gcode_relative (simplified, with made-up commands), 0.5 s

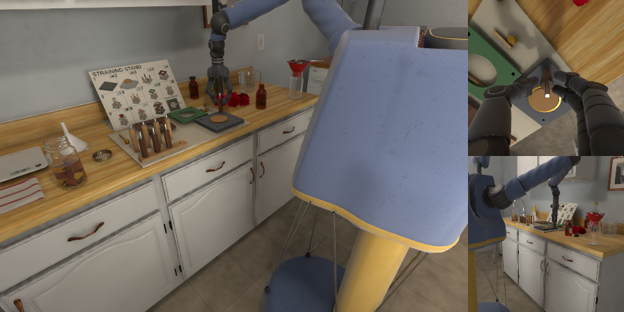R 713 -224 1016, 0 0 -100, -87 -50 0, 25, tips 0 -24 177, 15 23 178, -15 23 178. Base. Camera -36 776 1426, 48 -71 -52, -84 -54 -2

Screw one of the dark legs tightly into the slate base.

G91 G1 X-1.5 Y1.6 Z-0.3 A0.1 B0.0 C51.9 S24.4
